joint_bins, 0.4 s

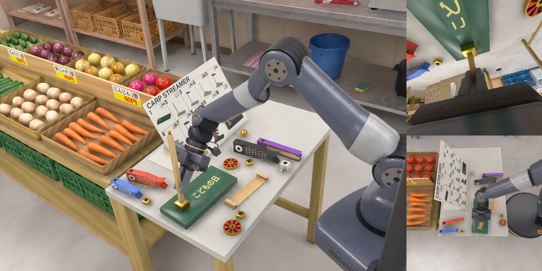R joints -27 59 69 50 56 -111, 502 387 111, -19 62 -77, -96 -29 0, 12. Torso joints 487. Base. Camera -344 717 948, 72 -37 -59, -51 -85 -10

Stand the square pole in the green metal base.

128 131 128 130 126 125 0 128 128 128 128
